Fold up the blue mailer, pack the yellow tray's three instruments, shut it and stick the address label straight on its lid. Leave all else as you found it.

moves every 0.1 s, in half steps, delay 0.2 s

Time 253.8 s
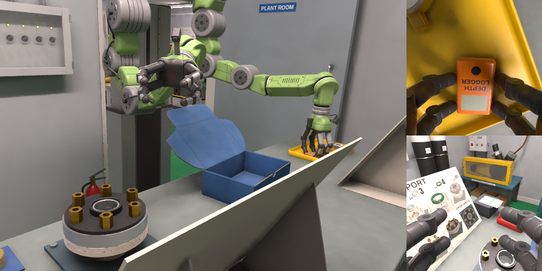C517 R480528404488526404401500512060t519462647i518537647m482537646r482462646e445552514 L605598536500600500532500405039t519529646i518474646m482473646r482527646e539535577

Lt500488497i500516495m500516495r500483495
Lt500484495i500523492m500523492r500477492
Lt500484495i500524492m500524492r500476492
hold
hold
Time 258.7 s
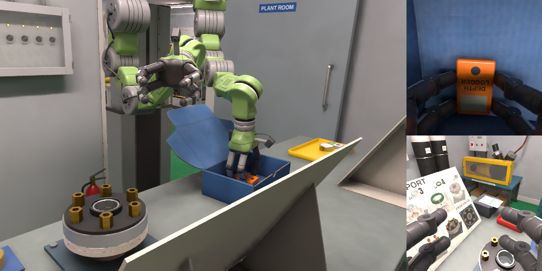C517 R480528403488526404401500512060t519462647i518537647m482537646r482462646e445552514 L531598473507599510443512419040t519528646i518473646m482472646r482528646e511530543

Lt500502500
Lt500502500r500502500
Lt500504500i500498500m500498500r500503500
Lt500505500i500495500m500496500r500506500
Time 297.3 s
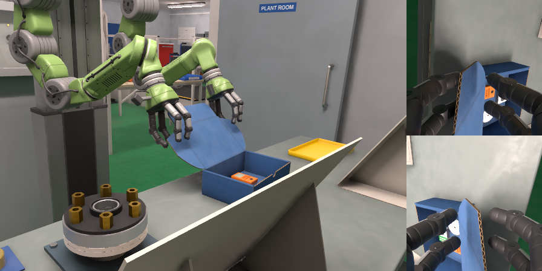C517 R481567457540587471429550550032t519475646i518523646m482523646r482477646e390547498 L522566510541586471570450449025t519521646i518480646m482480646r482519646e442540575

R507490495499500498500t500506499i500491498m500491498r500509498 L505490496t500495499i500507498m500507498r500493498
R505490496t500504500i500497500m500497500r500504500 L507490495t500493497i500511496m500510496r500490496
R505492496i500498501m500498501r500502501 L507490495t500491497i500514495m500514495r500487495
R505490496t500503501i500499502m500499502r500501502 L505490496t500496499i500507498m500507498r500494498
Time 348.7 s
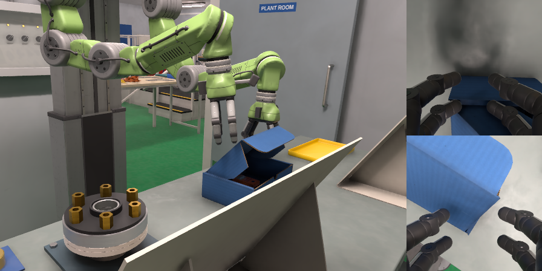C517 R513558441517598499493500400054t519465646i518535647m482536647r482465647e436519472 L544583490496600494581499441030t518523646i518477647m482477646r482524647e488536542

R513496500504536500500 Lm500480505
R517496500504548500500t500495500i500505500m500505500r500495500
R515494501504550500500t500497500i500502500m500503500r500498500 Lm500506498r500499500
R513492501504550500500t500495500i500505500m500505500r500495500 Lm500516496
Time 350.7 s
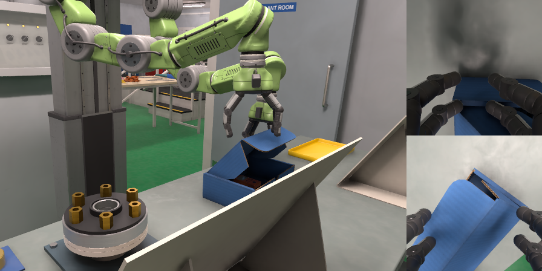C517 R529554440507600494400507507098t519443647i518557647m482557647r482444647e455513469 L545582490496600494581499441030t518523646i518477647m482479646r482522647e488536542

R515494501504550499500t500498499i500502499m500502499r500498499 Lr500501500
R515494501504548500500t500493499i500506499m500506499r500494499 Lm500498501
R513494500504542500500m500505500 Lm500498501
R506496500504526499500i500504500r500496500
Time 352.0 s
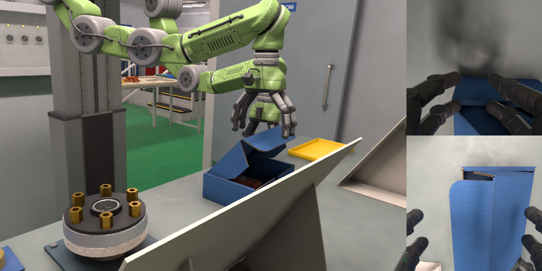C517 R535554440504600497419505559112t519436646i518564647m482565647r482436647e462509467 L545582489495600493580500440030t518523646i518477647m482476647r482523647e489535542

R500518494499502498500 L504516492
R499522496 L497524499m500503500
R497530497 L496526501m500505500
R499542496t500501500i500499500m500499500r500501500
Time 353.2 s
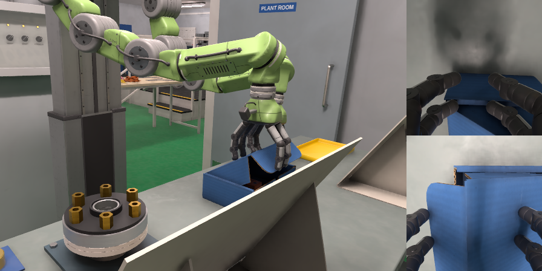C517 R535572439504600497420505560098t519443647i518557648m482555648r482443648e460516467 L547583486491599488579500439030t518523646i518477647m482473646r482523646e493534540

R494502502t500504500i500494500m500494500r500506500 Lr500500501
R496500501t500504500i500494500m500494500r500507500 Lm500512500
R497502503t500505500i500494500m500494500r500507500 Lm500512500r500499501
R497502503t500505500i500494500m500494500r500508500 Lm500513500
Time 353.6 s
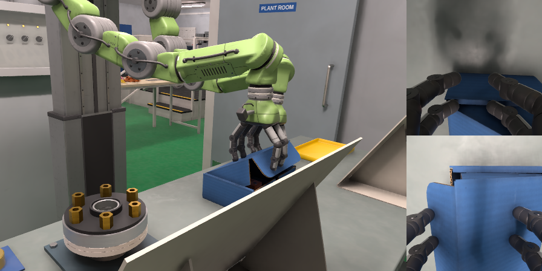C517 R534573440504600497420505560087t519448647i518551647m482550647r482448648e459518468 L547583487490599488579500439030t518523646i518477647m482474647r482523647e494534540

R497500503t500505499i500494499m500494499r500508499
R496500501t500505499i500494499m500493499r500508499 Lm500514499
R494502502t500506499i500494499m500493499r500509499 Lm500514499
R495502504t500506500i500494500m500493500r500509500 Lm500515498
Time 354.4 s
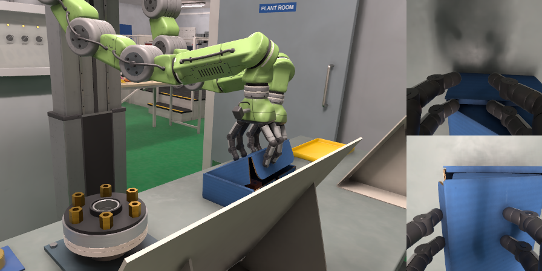C517 R532572442505600497420506560065t519458647i518540646m482538646r482457647e457520469 L547583487490599488579500439030t518523646i518477647m482475647r482523647e494534540

R493502505t500508499i500488499m500488499r500512499 Lm500504499
Rt500508499m500489499r500511499 Lm500501500r500503501
R496502501t500505499i500493499m500493499r500508499 Lm500499501r500503502
Rt500503500i500496500m500496500r500505500 Lm500496501r500504502
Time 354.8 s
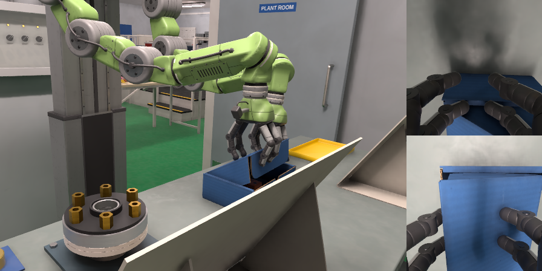C517 R531572442504600497420505560056t519464646i518536646m482535646r482463646e456521469 L548583486492599487579499439030t518523646i518477647m482487645r482520646e493534540

Rt500501500i500498500m500498500r500503500 Lm500494502r500504503
Ri500499500m500499500r500502500 Lm500492503
Rt500501500i500500501m500499500r500501500 Lm500490503
Rt500501500m500499500 Lm500489503r500506503
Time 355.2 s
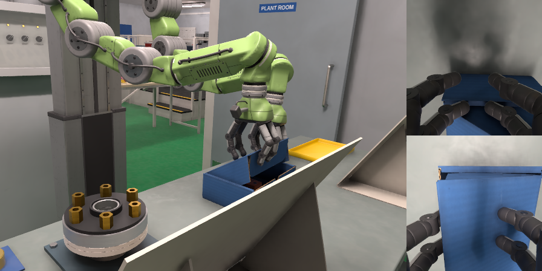C517 R530572443504600497420505560054t519465646i518535646m482534646r482464647e456521470 L548583486492599487579498439030t518523646i518477647m482487644r482521645e493534541

Rt500501500i500501500m500500501r500501500 Lm500487504r500507504
Rt500501500 Lm500485504
Lm500484504r500509504
Lm500483504
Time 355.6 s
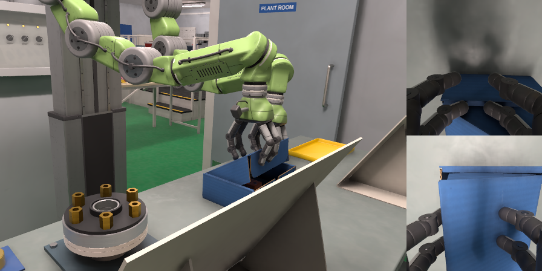C517 R531572442504600497420505560057t519463647i518536647m482534647r482462647e456521470 L548583486492599487579498439030t518523646i518477647m482486644r482519645e493534541

L491522505m500483504r500510504
R498510501500502500500t500501500r500501500 Lm500482504r500511504
R500518500t500501500r500501500 Lm500481504r500512504
R502524499500504500500t500499500i500501500m500501500r500499500 Lm500481504r500512504
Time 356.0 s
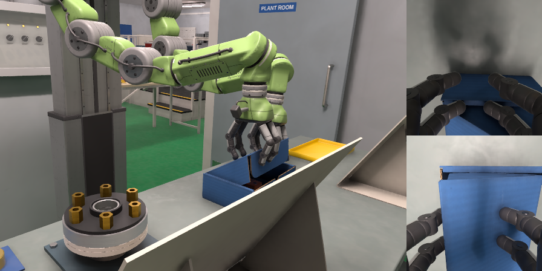C517 R531572442504600497420505560058t519463647i518536646m482535647r482461647e456521470 L548583486492599487579498439030t518523646i518477647m482482645r482520646e493534541

R502526499498504501500t500499500i500502500m500502500r500499500 Lr500513504
R500524500 Lm500482504
R500522500t500501500i500503500m500503501r500501500 Lm500482504r500514504
R500522500t500496499i500510500m500513501r500495499 Lm500481504
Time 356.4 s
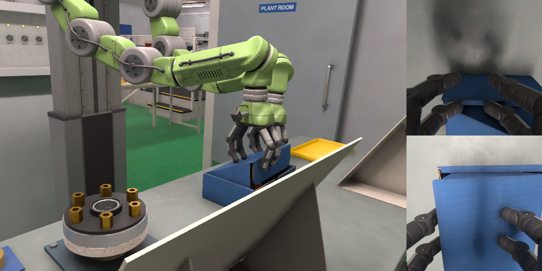C517 R531574442504600497422505562064t519458647i518537646m482535646r482457647e457521469 L548583486492599487579498439030t518523646i518477647m482479645r482520646e493534541

R500522500t500494499i500513500m500517501r500493499 Lr500515504
R498522501i500508500m500517501 Lm500481505r500516504
Rt500496500i500504500m500513500r500496500 Lm500481505
R499512498t500499500m500506500r500500501 Lm500480505r500517504
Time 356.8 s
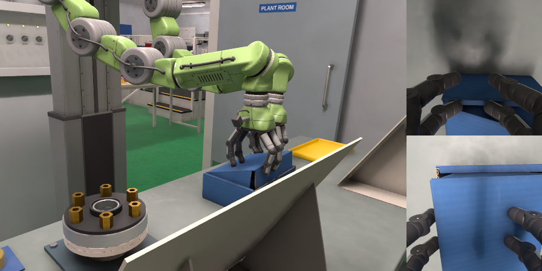C517 R532577442504600497422504562080t519452646i518548647m482547646r482451646e457521469 L548583486492599487579498439030t518523646i518477647m482478645r482520646e493534541

Rt500501500m500498500r500502500
Rm500495500
Rm500495500 Lr500516503
Ri500501501 Lm500479504r500516503
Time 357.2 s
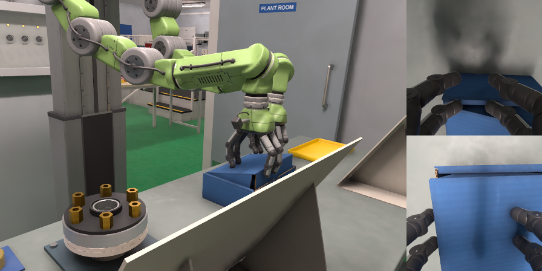C517 R532578442503600497422505562082t519450646i518549646m482553646r482450647e457522469 L548583486492599487579499439030t518523646i518477647m482478646r482522647e493534540

R499506498t500498500i500504501m500501500r500498500 Lr500516503
R501506497i500505501 Lr500516503
R503506497t500496500i500508501m500503500r500496500
R502508495
R502508495499502498500t500496500i500507500m500504500r500496500
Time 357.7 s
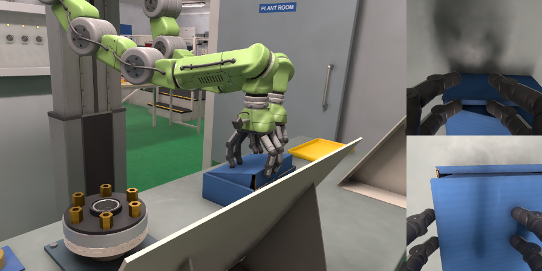C517 R532578441503600496422505562085t519449646i518550647m482551646r482450646e457521469 L548583486492599487579499439030t518523646i518477647m482478646r482523647e493534540

R502508495t500496500i500505499m500504500r500496500 Lm500478504
R502512495m500504501
R502516495i500500499
R501520497i500497500m500503501 Lr500514502
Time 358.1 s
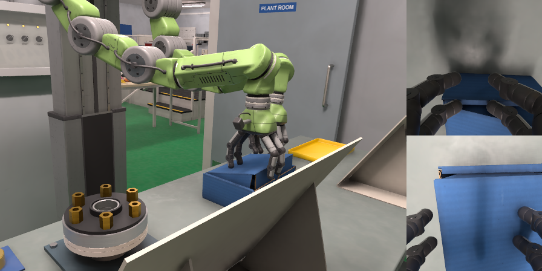C517 R533579441504600497422505563098t519445646i518558647m482555646r482445647e458521468 L548583486492599487579499439030t518523646i518477647m482478646r482523647e493534540

R499524498
R499522498 Lm500478504
R499516498m500502500 Lm500478504r500511502
R497512499
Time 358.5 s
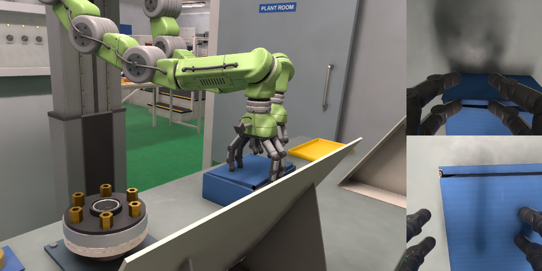C517 R533581440504600497422505563098t519443646i518558646m482556647r482444647e459520468 L548583486492599487579499439030t518523646i518477647m482478646r482526647e493534540

Lm500477504r500509502
hold
Lr500508502
Lr500507502
Ri500499501m500500501 Lr500506502
hold
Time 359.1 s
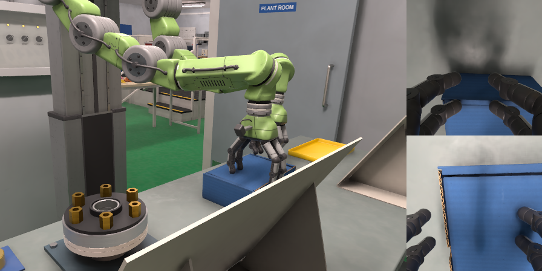C517 R533582440504600497423504563098t519443646i518557647m482557647r482444647e459520468 L548583486492599487579499439030t518523646i518477647m482477646r482526647e493534540

R498506501 L493518503r500505502
R496496501 L492508501504502500500m500477504
R496484501t500502500i500497500m500498500r500503500 L494494500504504500500r500504502
R497472499t500506501i500492501m500492501r500509501 L496478501502504499500r500502501
R496456501499498498500t500512501i500483501m500483501r500518501 L501458508m500489501r500497499
R494442502t499500500i500500499m500500499r500500499 L506436517m500512498r500494498
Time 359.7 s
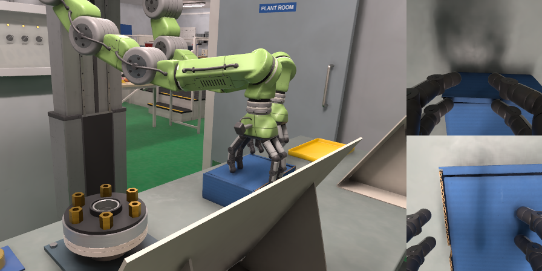C517 R534580440504600497423505563094t519444646i518555647m482556647r482445647e458521468 L548582486490599489578501438030t518523646i518477647m482462650r482530649e493533540

R492436501t500500499i500502499m500501499r500497500 L512420527498508490500m500519497r500494498
R486442497499500498500 L516410537497522475500m500518497
R474446488496500495500t500502500i500499500m500498500r500501500 L517406545495534463500m500510498
R460446479493498492500t500502501i500496500m500496500r500505500 L514402550495538457500
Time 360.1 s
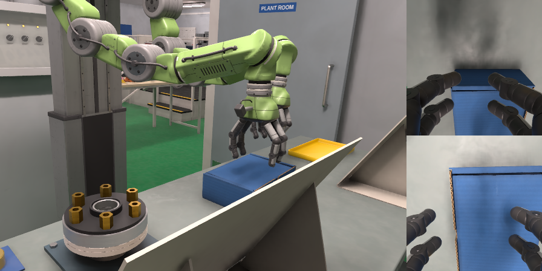C517 R533569440505600496422506562085t518449647i518550647m482550647r482450647e458519468 L550568490496599488576495435030t518523646i518477647m482470648r482524647e494530541

R447442473489498489500t500510500i500484499m500485499r500516499 L515404552494538455500
R438438470489498487500t500504500i500497500m500497500r500502500 L514410548495538457500
R434436467489498487500t500502500i500499500m500498500r500501500 L513424540495532463500
R434436465489498487500t500499500m500502500 L509442531497524474500
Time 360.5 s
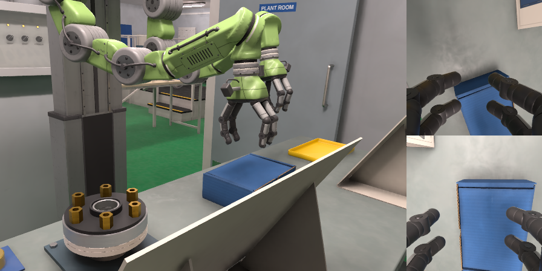C517 R525557435512599491422515561070t519456647i518541647m482542647r482459647e451522469 L555549499521596481551472419030t518523646i518477647m482477647r482523647e487528548

R438440465489498487500t500502500i500498500m500498500r500502500 L507466519498514484500
R443444468489498487500t500504500
R453454472492500490500t500505500i500495500m500496500r500505500
R464464479493500494500t500505500 L498500501
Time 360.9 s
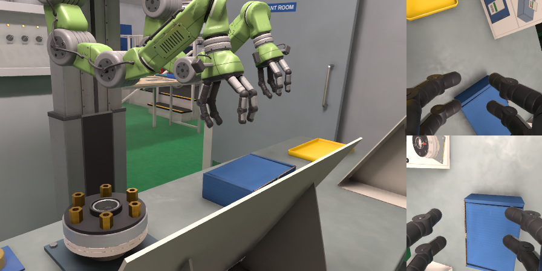C517 R512544428523596483424529558070t519456647i518542647m482542647r482458647e440524469 L557538505534590474533463413030t518523646i518477647m482477647r482523647e484529552

R477478489t500506499i500490499m500490499r500510499
R488490496497500499500t500502500i500499500m500499500r500501500
Rm500501500r500499500
hold
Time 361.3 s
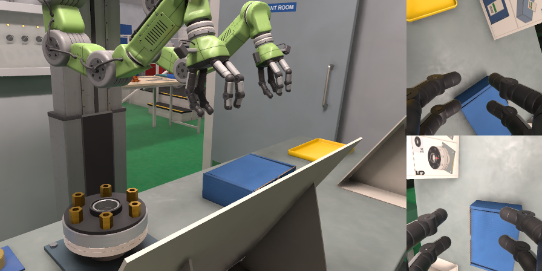C517 R506538425527594480425534556056t519463646i518535646m482535646r482465647e435524469 L557538505534591475533463413030t518523646i518477647m482477647r482523647e484529552

Rt500499500
hold
hold
R495498504
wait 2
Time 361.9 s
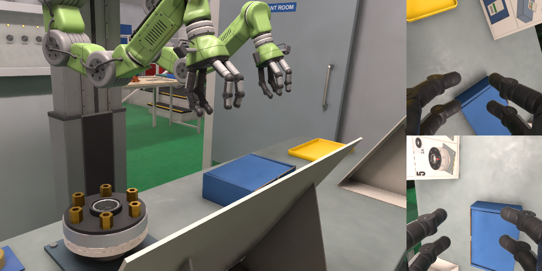C517 R506538424527594479425534556060t519462647i518538647m482538647r482463647e435524469 L557538505534591475533463413030t518523646i518477647m482477647r482523647e484529552

hold
hold
B500496500
B501489499
B501481498
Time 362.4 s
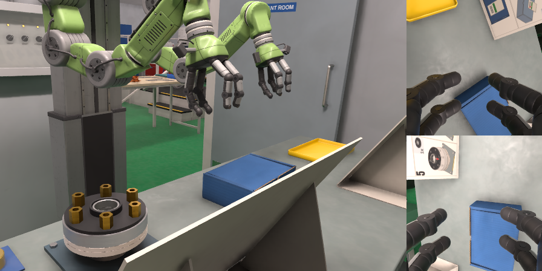C517 R506538425527594479425534556060t519462647i518538647m482538647r482462647e434524469 L557538505534591475533463413030t518523646i518477647m482477647r482523647e484529552

B502473497
B502465496
B502458495
B502452494
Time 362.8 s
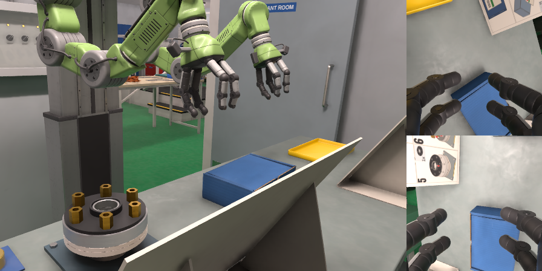C517 R502538420527594479425534557060t519462647i518538647m482538647r482462647e430525463 L554539499534591474532463413030t518523646i518477647m482477647r482523647e480529546

B503446494
B503441494
B503437493
B504435493
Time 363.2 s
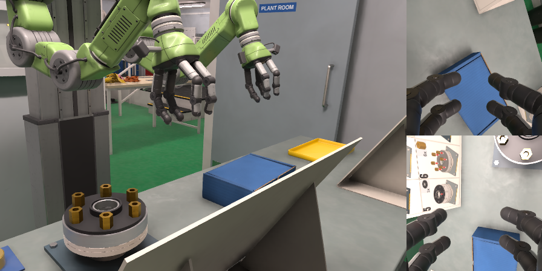C517 R489538401527594478426535558060t519462647i518538647m482538647r482462647e418525447 L542538480533591474531463412030t518523646i518477647m482477647r482523647e469529529

B504433492
B504432492
B503432492
B503433493
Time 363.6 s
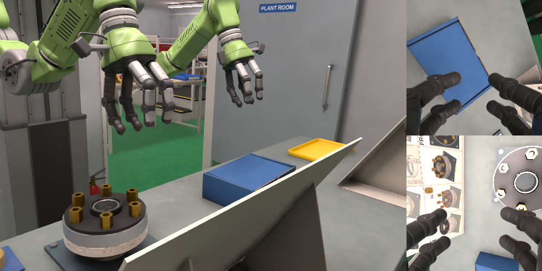C517 R471538378526594478427534559060t519462647i518538647m482538647r482462647e401524425 L526538456533591473529463412030t518523646i518477647m482477647r482523647e454529506

B503435493
B504438493
L499498503 B503442493
B503447494
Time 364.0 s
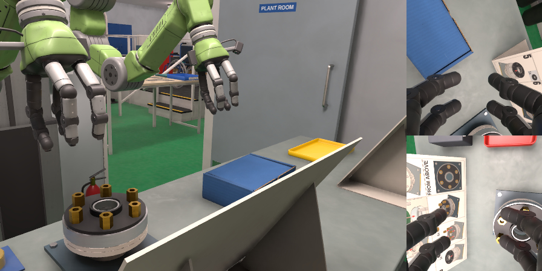C517 R451538353526594477429534561060t519462647i518538647m482538647r482462647e383525402 L508538430532591473527463411030t518523646i518477647m482477647r482523647e437529482

B502453495
B502459496
B502467496
B502474497
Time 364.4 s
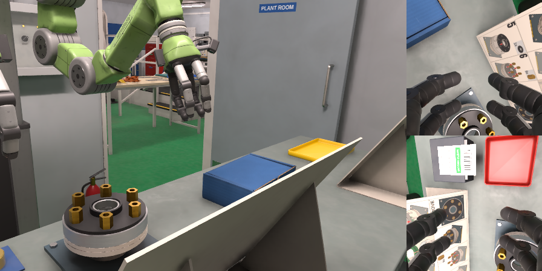C517 R435538334526594477430534562060t519462647i518538647m482538647r482462647e368525384 L493538409532591472526463411030t518523646i518477647m482477647r482523647e424529463

B501482498
B500490499
hold
hold
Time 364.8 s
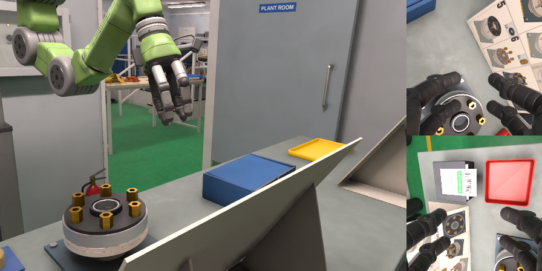C517 R427538324526594477430534563060t519462647i518538647m482538647r482462647e360524375 L485538399532591472525463410030t518523646i518477647m482477647r482523647e417529454

hold
hold
hold
hold
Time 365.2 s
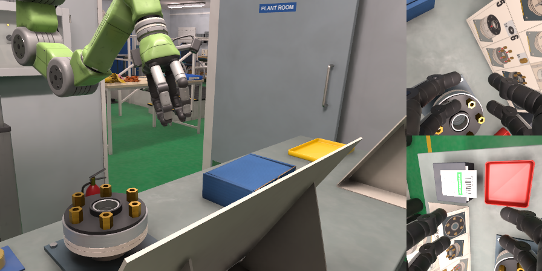C517 R427538324525594477430535563060t519462647i518538647m482538647r482462647e359524374 L485538399531591472525463410030t518523646i518477647m482477647r482523647e416529453

hold
hold
hold
hold
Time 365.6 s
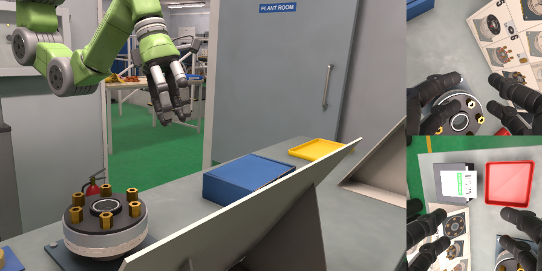C517 R427538324525594477430534563060t519462647i518538647m482538647r482462647e359525374 L485538399532591472525463410030t518523646i518477647m482477647r482523647e416529453

R505514490501500502500
R514534475
R524558457503502503500
R532576443506502504500
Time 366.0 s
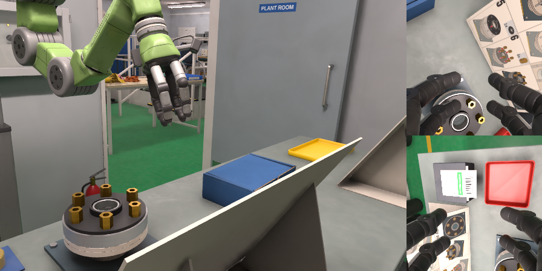C517 R427539324525594477430534563060t519462647i518538647m482538647r482462647e360525374 L485538399532591472525463410030t518523646i518477647m482477647r482523647e416529453

R536586437507502506500
R535584440506502504500
R528566453503500501500
R517544466500500500500
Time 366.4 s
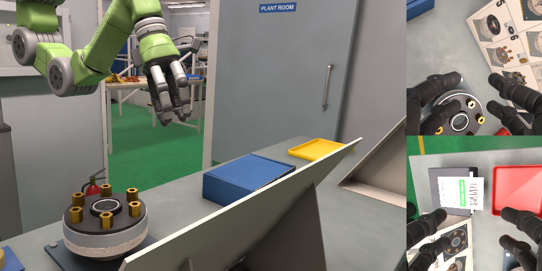C517 R434554313520596481429528565060t519462647i518538647m482538647r482462647e365526367 L485538399532591472525463410030t518523646i518477647m482477647r482523647e416529453

R506522483
R500506496
R499498503499500498500
hold
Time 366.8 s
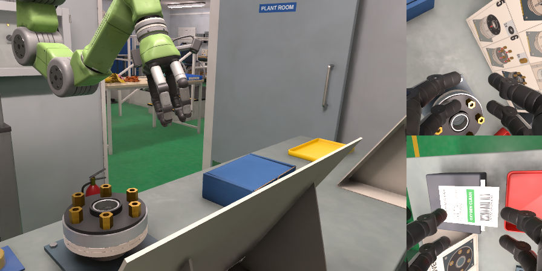C517 R438564305518597483429525566060t519462647i518538647m482538647r482462647e369525363 L485538399532591472525463410030t518523646i518477647m482477647r482523647e416529453

R499502503
R498520501
R495540504
R495556504
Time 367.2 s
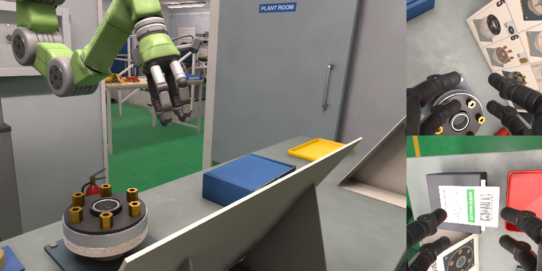C517 R438564305519597482429526566060t519462647i518538647m482538647r482462647e368526363 L485538399532591472525463410030t518523646i518477647m482477647r482523647e416529453

R497560503
R498560501
R499550498
R506530493
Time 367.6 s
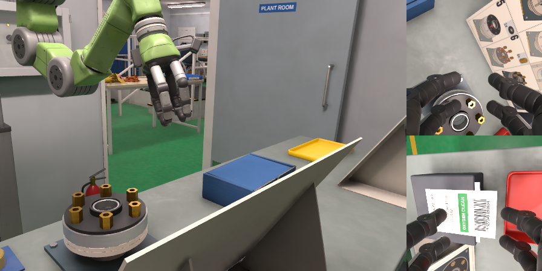C517 R438575306519597483429526566060t519462647i518538647m482538647r482462647e367529364 L485538399532591472525463410030t518523646i518477647m482477647r482523647e416529453

R511510489
R514494486
R512488487t500501500
R509484490
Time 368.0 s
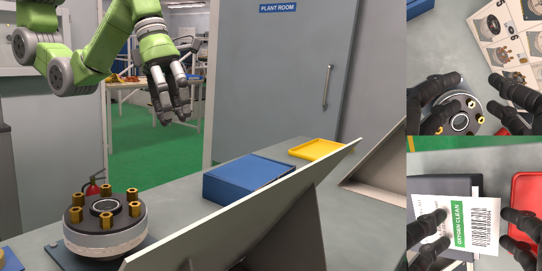C517 R439582304519597483429526566060t519462647i518538647m482538647r482462647e368530364 L485538399532591472525463410030t518523646i518477647m482477647r482523647e416529453

R506482493t500503500i500497500m500497500r500503500
Ri500495499m500495499r500505499
R498492501t500507498i500489498m500489498r500511498
R495496504t500504500i500497500m500497500r500503500
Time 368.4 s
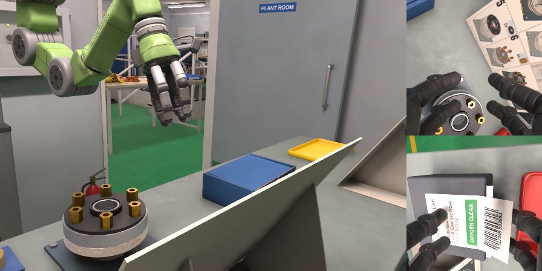C517 R442580302519597482429526566059t519463647i518538647m482538647r482463647e370527361 L485538399532591472525463410030t518523646i518477647m482477647r482523647e416529453

R495496504t500504500i500496500m500496500r500504500
R495498504t500500501i500500501m500500501r500500501
R495498504t500501500i500498500m500498500r500502500
R495496504t500506499i500491499m500491499r500509499
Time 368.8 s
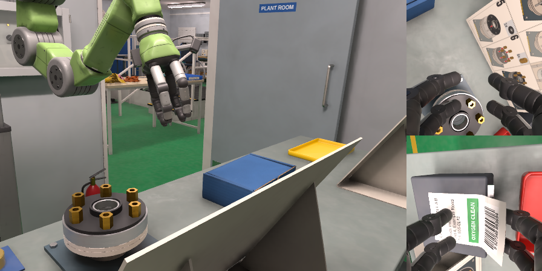C517 R442579302519597482429526566046t519469646i518531646m482531646r482469646e370527361 L485538399532591472525463410030t518523646i518477647m482477647r482523647e416529453

R495496504t500505500i500496500m500496500r500504500
R495498504t500504501i500496501m500496501r500503501
R495498504t500504501i500497501m500497501r500503501
R495498504t500505500i500496500
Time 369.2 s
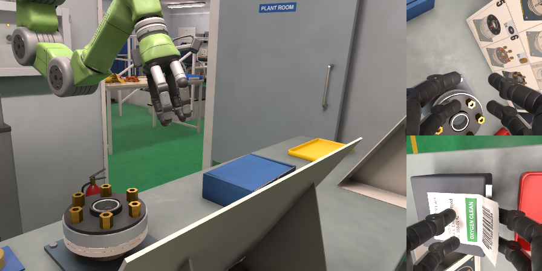C517 R441579302519597482429526566036t519473646i518525646m482525646r482475646e369527362 L485538399532591472525463410030t518523646i518477647m482477647r482523647e416529453

R495496504t500505499i500494499m500494499r500506499
R495496504t500503500i500498500m500498500r500502500
Rt500502499i500498499m500498499r500503499
R497496503t500506499i500492498m500492498r500508498
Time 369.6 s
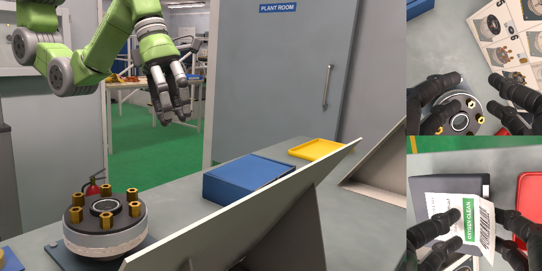C517 R441579303519597482429526566027t519478647i518521646m482522646r482479647e369528362 L485538399532591472525463410030t518523646i518477647m482477647r482523647e416529453

R495496504t500504500i500496500m500496500r500504500
R495498504t500503501i500497501r500503501
R495498504t500503501i500498501m500498501r500502501
R495498504t500504501i500496501m500497501r500504501
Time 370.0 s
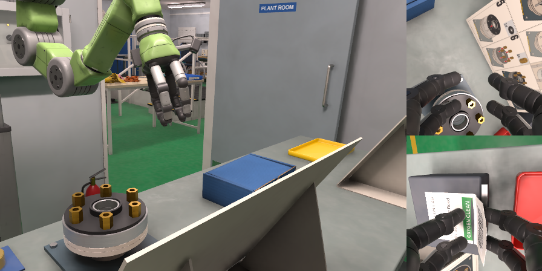C517 R440578303519597482429526566016t519484646i518516645m482516645r482485645e368528363 L485538399532591472525463410030t518523646i518477647m482477647r482523647e416529453

R494498507t500505500i500496500m500496500r500505500
R494500507t500506500i500495500m500495500r500505500
R493500505t500506500i500495500m500495500r500506500
Rt500506500i500495500m500495500r500505500
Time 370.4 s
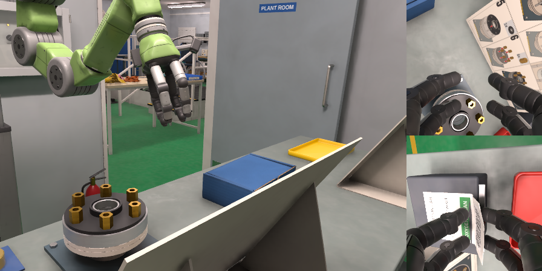C517 R440578304519597482429526566009t519488647i518513647m482514647r482487647e368529363 L485538399532591472525463410030t518523646i518477647m482477647r482523647e416529453

Ri500495500m500495500r500505500
Rt500501500i500495500m500495500r500504500
Rt500504498i500495498m500496498r500505498
Rt500510495i500488494m500489494r500512494
